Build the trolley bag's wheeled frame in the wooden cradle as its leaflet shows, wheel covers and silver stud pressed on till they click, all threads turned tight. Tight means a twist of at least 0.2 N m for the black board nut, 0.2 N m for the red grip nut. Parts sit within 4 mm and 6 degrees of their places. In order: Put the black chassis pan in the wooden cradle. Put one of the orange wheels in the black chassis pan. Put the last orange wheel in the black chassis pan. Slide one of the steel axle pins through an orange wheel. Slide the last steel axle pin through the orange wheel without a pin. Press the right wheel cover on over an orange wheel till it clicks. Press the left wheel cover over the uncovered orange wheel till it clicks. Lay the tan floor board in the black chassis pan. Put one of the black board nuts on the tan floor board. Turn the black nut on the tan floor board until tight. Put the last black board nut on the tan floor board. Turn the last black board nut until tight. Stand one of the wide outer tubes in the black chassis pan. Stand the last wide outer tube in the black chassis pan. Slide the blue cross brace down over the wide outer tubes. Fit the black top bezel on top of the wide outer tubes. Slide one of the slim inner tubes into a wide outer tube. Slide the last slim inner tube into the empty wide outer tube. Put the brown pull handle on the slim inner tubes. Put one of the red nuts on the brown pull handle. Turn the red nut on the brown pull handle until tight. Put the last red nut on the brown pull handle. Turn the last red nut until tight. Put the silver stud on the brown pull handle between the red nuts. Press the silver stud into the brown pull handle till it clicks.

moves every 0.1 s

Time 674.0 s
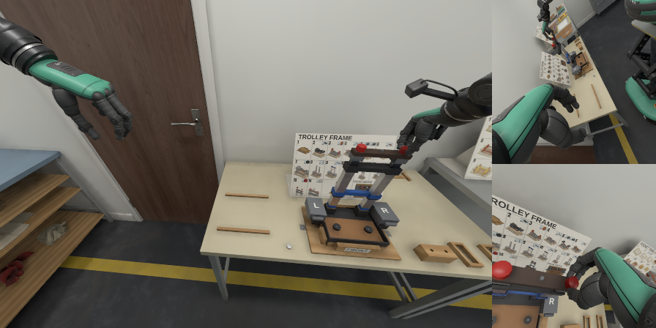C539 R614566349500600500544500590014t510532623i524560624m506563625r490543556l478542551e625524243 L424542330501600501400501491038t515480625i524427625m507426626r490460566l479461560e381544268 E505535

R500499500500502500500t512524491
R500499499t513523492
Rt513522492i498491497m500486494
Rt509515495i498494498m500490496
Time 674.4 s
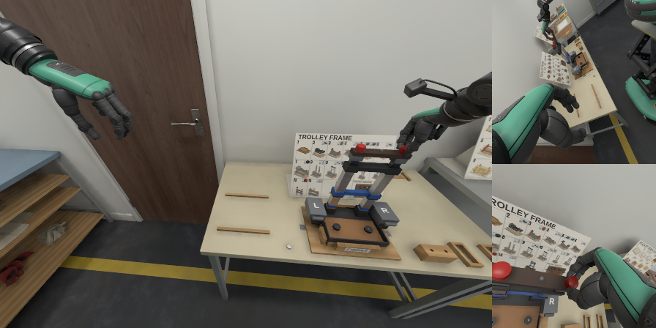C539 R614566349500600500545500589015t511532623i524560625m506564625r490543556l478542551e625523243 L424542330501600501400501491038t515480625i524427625m507426626r490460566l479461560e381544268 E505535

Rt502505499i499498499m500497499
Rt499500500i500501500m499500500
Rt500499500m500501500
Rt500499500i500502500m500502500
Rt501498500i500503500m500502500
Rt502494500i500507500m500506500r500499502l500499501
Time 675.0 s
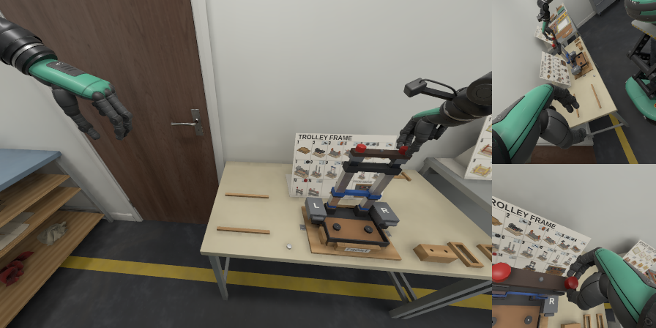C539 R614566349500600500545500589021t510529624i524563625m506566626r490543556l478542551e625523243 L424542330501600501400501491038t515480625i524427625m507426626r490460566l479461560e381544268 E505535

Rt503495500i499508500m500504499r500498503l500498504
Rt504497500r500498506l500499503
Ri500502501r500500504l501499505
R500500500500495500500r500500504
